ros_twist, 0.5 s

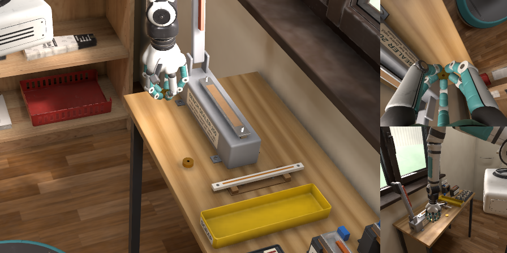R 498 -29 95, 11 1 -99, 20 98 3, 21, tips 0 -18 145, 17 -5 145, 12 15 145, -11 16 146, -18 -6 146. Base. Camera -294 -1063 1051, 50 59 -63, 80 -60 7

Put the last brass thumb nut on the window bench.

twist: {linear: {x: -0.002, y: 0.001, z: -0.020}, angular: {x: 0.01, y: -0.01, z: -0.21}}
gripper: {position: 0.006}
thumb: {thumb_x: 0.000, thumb_y: 0.000, thumb_z: 0.000}
index: {index_x: 0.002, index_y: 0.000, index_z: 0.002}
middle: {middle_x: 0.000, middle_y: 0.000, middle_z: 0.000}
ring: {ring_x: -0.002, ring_y: -0.003, ring_z: 0.000}
little: {little_x: 0.000, little_y: 0.000, little_z: 0.000}
cmd_vel: {linear: {x: 0.000, y: 0.000}, angular: {z: 0.000}}
